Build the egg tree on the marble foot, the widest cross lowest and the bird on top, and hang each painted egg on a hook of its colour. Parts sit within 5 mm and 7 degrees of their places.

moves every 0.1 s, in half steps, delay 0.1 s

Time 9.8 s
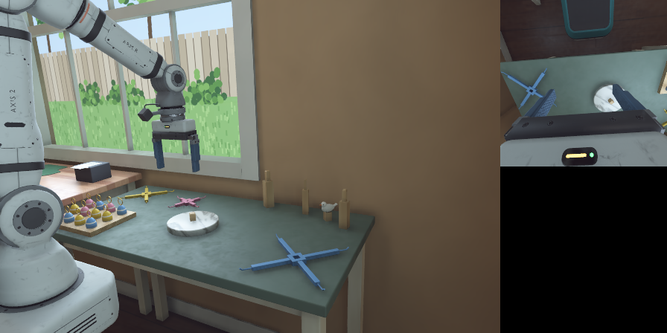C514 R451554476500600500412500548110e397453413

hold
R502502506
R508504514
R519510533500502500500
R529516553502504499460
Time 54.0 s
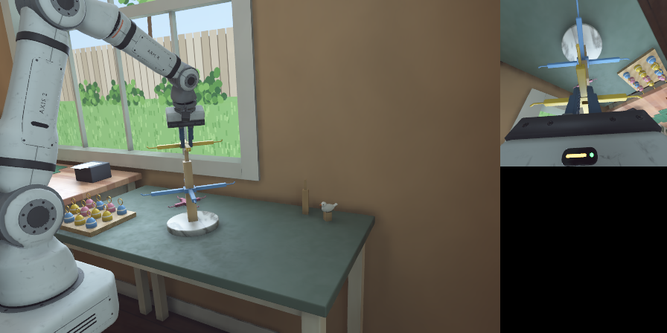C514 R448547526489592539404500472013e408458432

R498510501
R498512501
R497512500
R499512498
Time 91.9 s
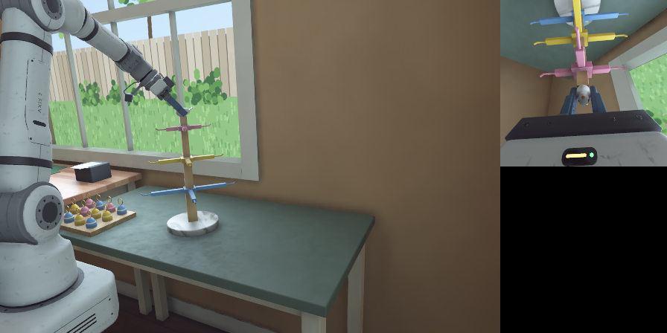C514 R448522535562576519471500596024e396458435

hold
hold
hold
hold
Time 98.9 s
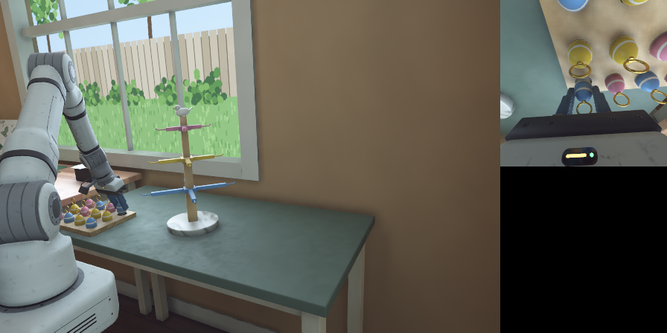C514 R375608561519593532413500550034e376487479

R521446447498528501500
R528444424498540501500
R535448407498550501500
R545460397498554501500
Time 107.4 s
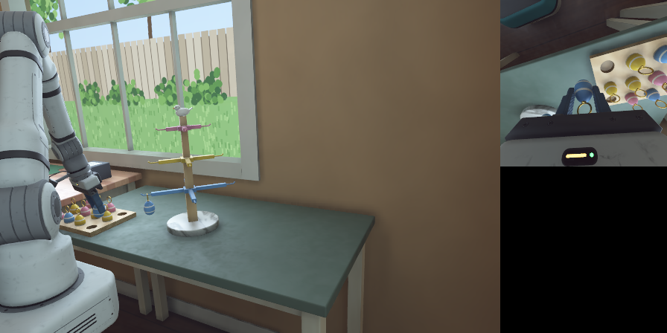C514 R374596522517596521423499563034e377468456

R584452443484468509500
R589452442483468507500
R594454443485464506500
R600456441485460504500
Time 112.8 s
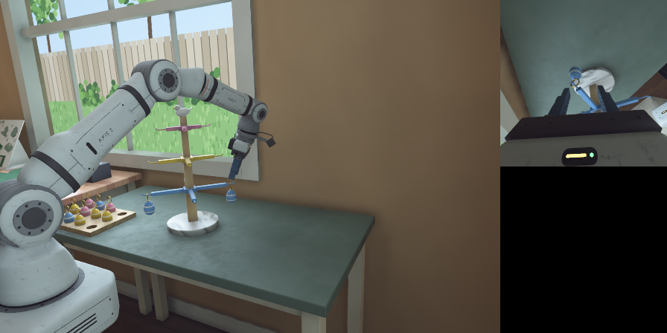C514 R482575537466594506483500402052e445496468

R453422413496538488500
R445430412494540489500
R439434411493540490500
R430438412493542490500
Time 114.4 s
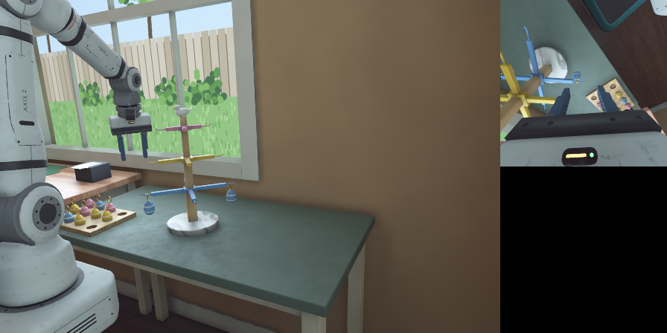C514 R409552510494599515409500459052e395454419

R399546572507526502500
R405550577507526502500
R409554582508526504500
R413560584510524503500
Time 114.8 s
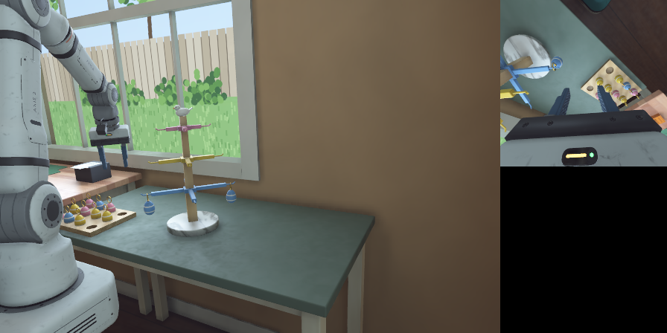C514 R388562525496598520403500476052e392456431

R416562585510522503500
R420562587510520503500
R421564588511520502500
R424564589511520502500
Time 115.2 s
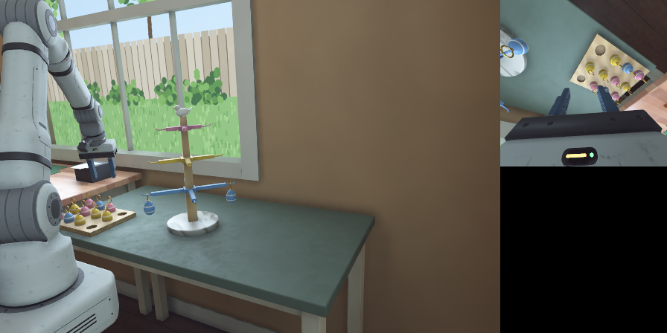C514 R371574542498596526400500492052e385463449

R424564589511520502500
R427564586510520500500
R431562581512518499500
R441552568510514500500
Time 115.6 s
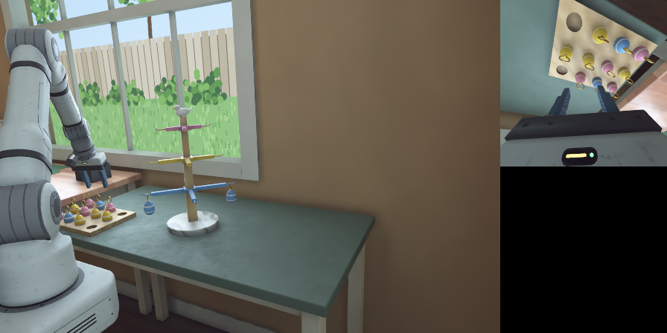C514 R356587559502594533400500507052e375475466

R454542556507512500500
R470528540504508499500
R481518524504504499500
R491508512503502500500
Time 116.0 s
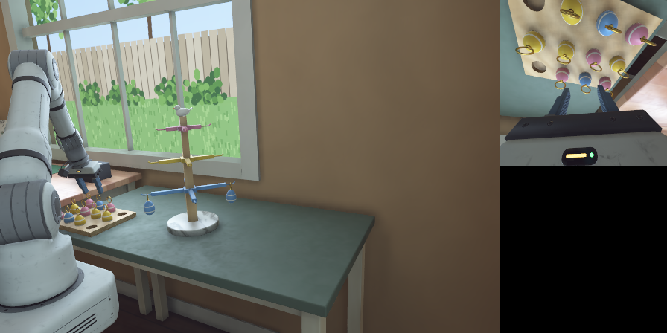C514 R347595569506593536401500515052e368486476

hold
hold
hold
hold
R502508503
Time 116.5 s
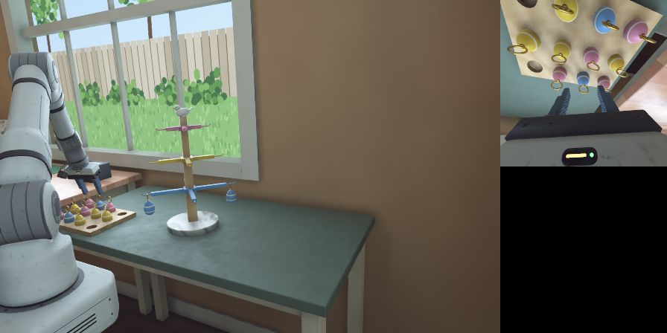C514 R346596570506593537401500516052e367487477

R503520508
R503540518
R505554524
R506558525
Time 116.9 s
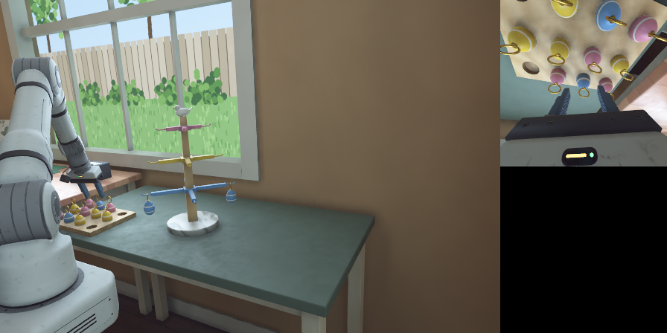C514 R347601572506593537401500516052e367490479

R504554522
R502540516
R503526510
R501510504
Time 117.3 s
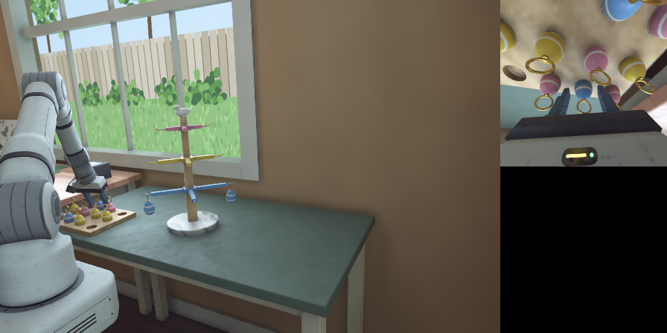C514 R348611577506593537401500516052e366498485

hold
R500500500
R502500499500500500478
hold
R500498500
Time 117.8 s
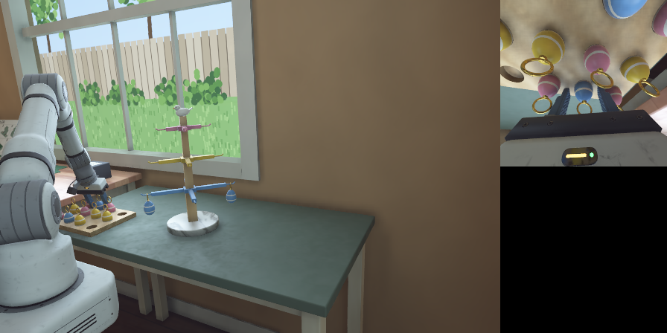C514 R348612577506593537401500516052e366500486

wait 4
R500500500500500500495
hold
hold
hold
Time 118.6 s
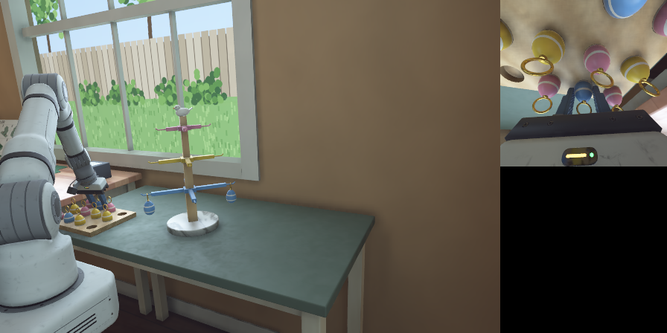C514 R348612577506593537401500516034e366500486

hold
R500488500
R500474497500500497500
R501454494
R503442490500498500500
R511436477498494501500
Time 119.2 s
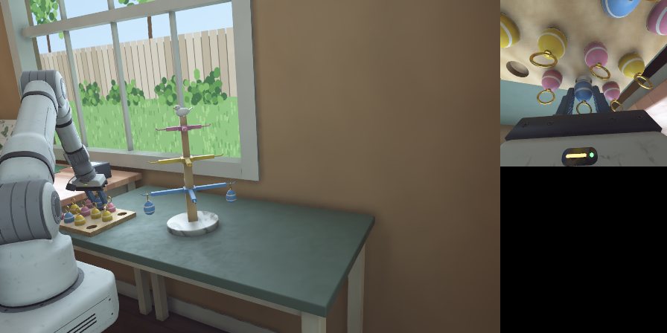C514 R348607577507593537401501516034e366497484

R520436460498490501500
R532434439497484500500
R542432422497480500500
R552438409497476500500
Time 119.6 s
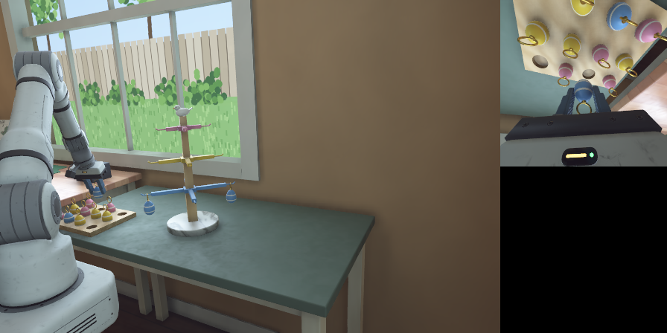C514 R352594569503593537400500508034e371484475

R559446402497476500500
R568456400496476501500
R573462401494478499500
R581468405496480498500
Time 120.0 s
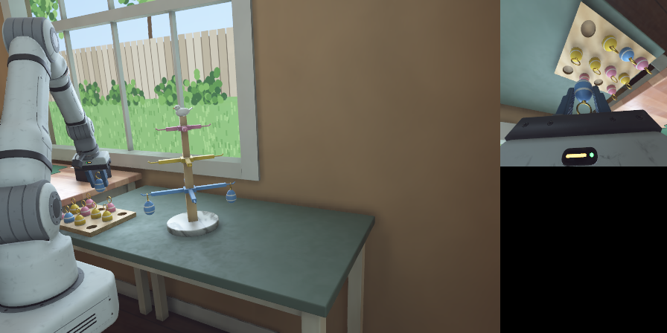C514 R364582549497593536400500491034e380469458

R587474409497482500500
R593478411497484500500
R596480414496488498500
R597480416496490498500
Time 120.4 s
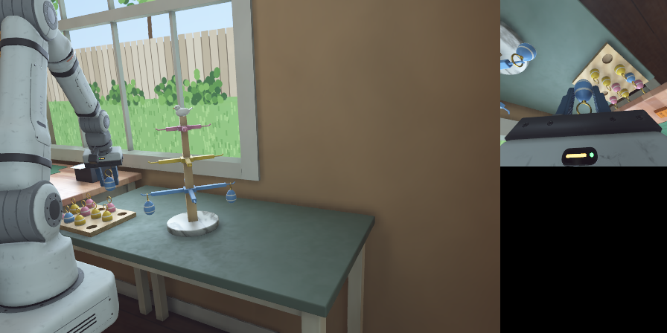C514 R382577530492594534402500478034e389460441

R596480414497490500500
R596480414497492500500
R595480413499492498500
R598486417499490498500
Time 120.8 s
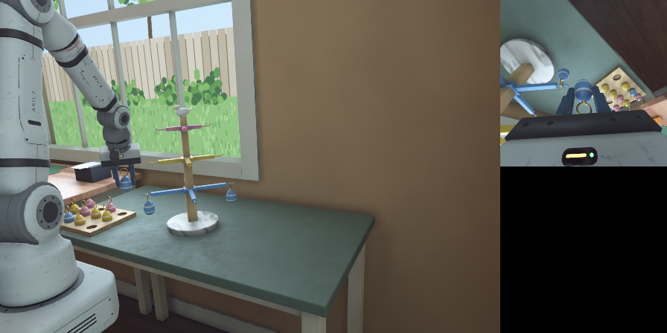C514 R402572513490594532404500471034e395455426

R603494421499488498500
R608506430499486498500
R611518438500486500500
R615532450500484500500
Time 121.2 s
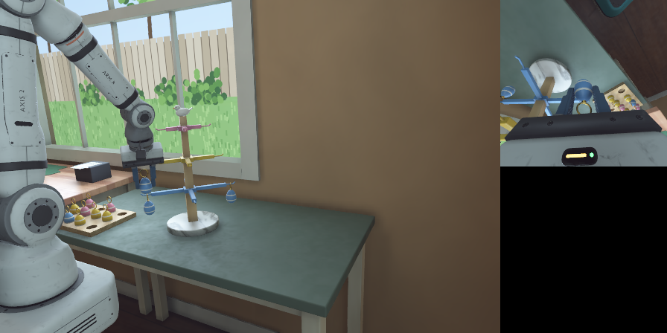C514 R423571497488594531407500463034e398454417

R615542460502482499500
R609550472503482500500
R596552481503482500500
R580552493503484500500
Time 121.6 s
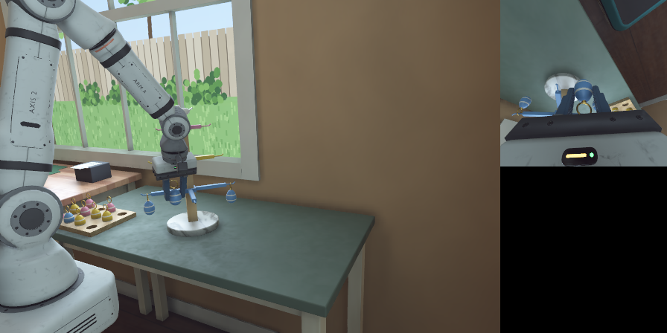C514 R446578488483594531413500451034e410457425

R563548501501486502500
R540542510501490502500
R520532517502494499500
R503522518502496499500
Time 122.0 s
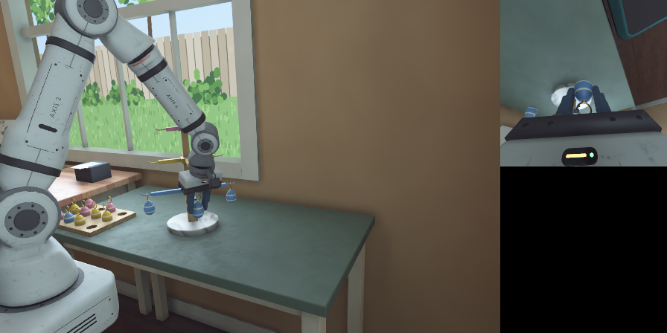C514 R459588488478593530418500443034e425463433

R495512514
R494506509
hold
hold
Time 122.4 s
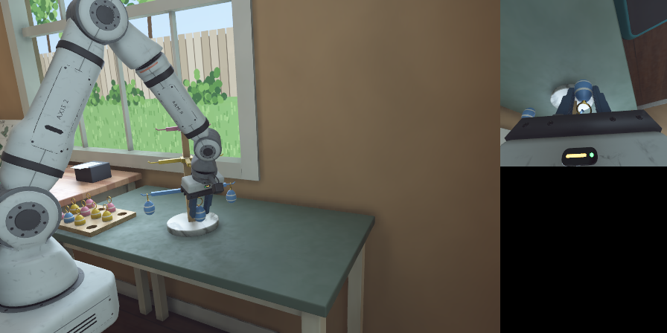C514 R459592491478593530419500441034e428465436

hold
hold
R496502505
R491506512
R489508518
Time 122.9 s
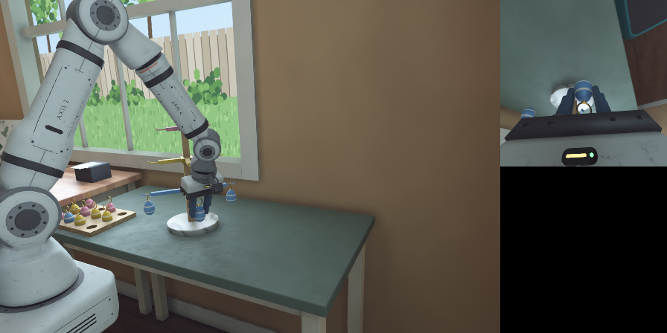C514 R459592492478593531419500441034e428465436

R488508521500502500500
R491510524
R491512524
R492514523501500502500
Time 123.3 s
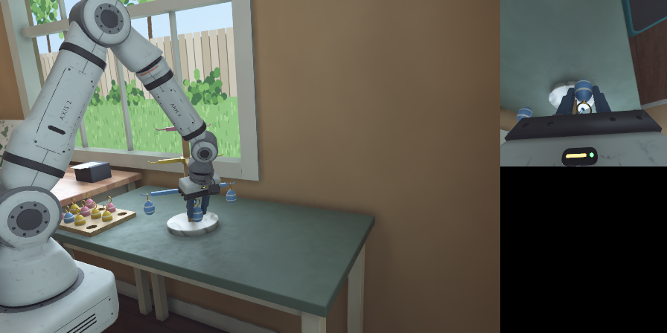C514 R456594497478593531419500442034e428466439

R494512522
R496512518
R496512515500500500518
hold
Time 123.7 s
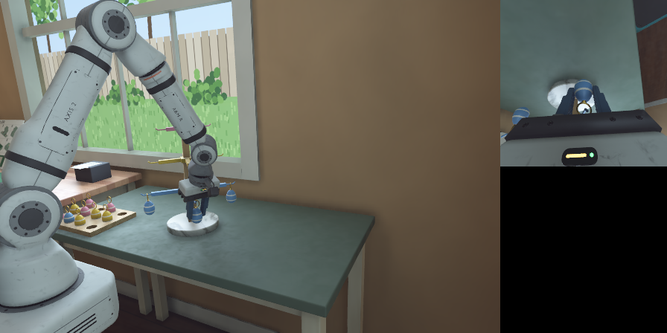C514 R455597501478592531419500442034e429468443

hold
hold
hold
hold
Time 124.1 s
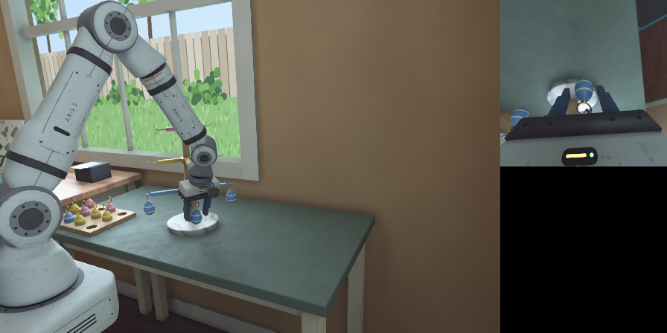C514 R455597502478592531419500442052e429469444

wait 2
R502490496
R506476491
R509456486
R511442482
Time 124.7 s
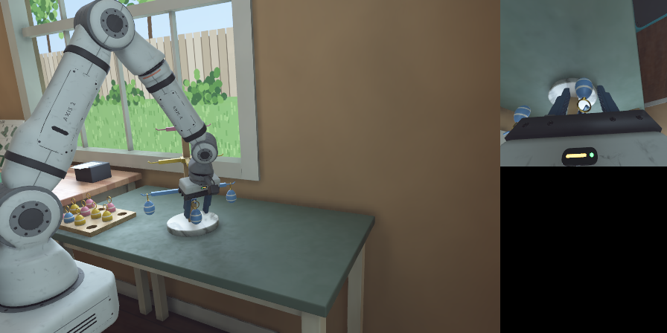C514 R456594500478592531419500442052e428468442

R504438482500506500500
R490440483501514502500
R463440490503526500500
R436440498503534500500
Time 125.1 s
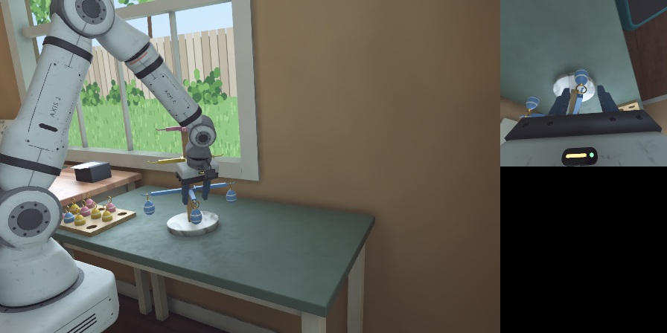C514 R455582497480592533415500448052e421462434

R410450509501538502500
R395466520501538502500
R388484533498532501500
R385498543497524500500
